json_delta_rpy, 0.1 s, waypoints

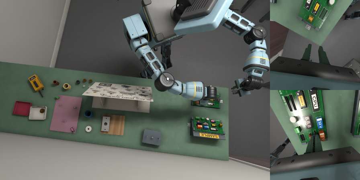R 533 51 55, -1 0 -100, 87 -49 -1, 3. L 580 279 125, 0 0 -100, -98 21 0, 25. Base. Camera 561 -467 1302, -21 9 -97, 38 92 0

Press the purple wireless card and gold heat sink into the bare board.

{"right": {"position": {"x": 0.1, "y": 0.0, "z": 2.0}, "rotation": {"roll": -0.2, "pitch": -0.2, "yaw": -0.2}, "grip": 0.00}, "left": {"position": {"x": -0.2, "y": 0.3, "z": 0.5}}, "base": {"forward": 0.0, "left": 0.3, "turn_left": 0.0}}
